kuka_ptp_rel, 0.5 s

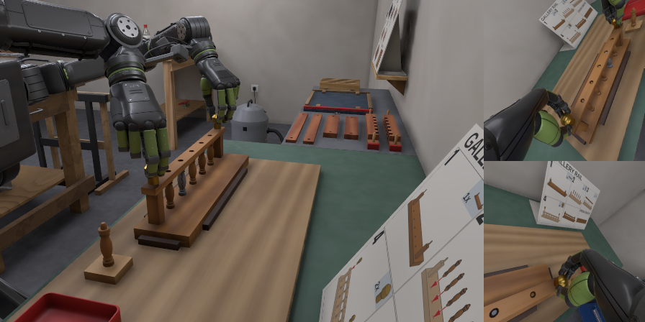R joints 129 22 -118 91 -89 94 -67, 529 -160 1003, 0 0 -100, 59 -81 0, 18, tips 17 31 123, 23 63 124, 5 64 124, -10 40 60, -21 40 54. L joints 103 45 -83 86 96 -69 3, 566 178 1002, 0 0 -100, -77 64 0, 18, tips 14 -31 123, 24 -64 125, 6 -64 124, -10 -40 60, -21 -40 54. Torso joints 299. Base. Camera 763 -738 1243, -14 92 -36, 99 15 0

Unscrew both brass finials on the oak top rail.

R: PTP_REL {A1 -1.68, A2 18.02, A3 5.31, A4 10.31, A5 -4.26, A6 -26.11, A7 -50.70}
R: GRIP(3.4)
R: SET_thumb({thumb_x -3.3, thumb_y -12.6, thumb_z 8.1})
R: SET_index({index_x 1.0, index_y 6.0, index_z 3.1})
R: SET_middle({middle_x 0.7, middle_y 5.7, middle_z 3.5})
R: SET_ring({ring_x -0.4, ring_y 1.3, ring_z -2.2})
R: SET_little({little_x -0.6, little_y 1.1, little_z -2.4})
L: PTP_REL {A1 8.97, A2 -8.32, A3 -11.43, A4 6.32, A5 -21.12, A6 -17.24, A7 65.51}
L: GRIP(5.0)
L: SET_thumb({thumb_x -1.7, thumb_y 16.0, thumb_z 7.1})
L: SET_index({index_x 1.5, index_y -8.3, index_z 3.4})
L: SET_middle({middle_x 0.4, middle_y -8.1, middle_z 3.7})
L: SET_ring({ring_x -0.4, ring_y -1.3, ring_z -2.2})
L: SET_little({little_x -0.7, little_y -0.4, little_z -2.7})
SET_torso({t1 -1.3})
